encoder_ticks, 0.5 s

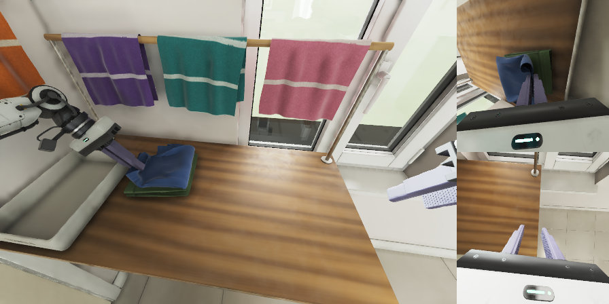R joints 137 88 -104 141 -81 99 -114, 330 -336 197, 34 -5 -94, -22 -97 -3, 47. L joints 89 57 -93 74 -59 77 -167, 527 285 66, 0 -52 -85, 0 85 -52, 7. Torso joints 271. Base. Head 0 42. Camera 154 0 467, 74 0 -67, 0 -100 0
3606,3045,861,3647,1125,3179,750,47,3057,2698,984,2895,1382,2923,145,7,271,0,0,2048,2048,2526

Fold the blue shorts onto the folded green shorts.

3604,3047,859,3649,1122,3178,750,47,3087,2690,952,2898,1347,2930,160,28,273,0,0,2048,2047,2526
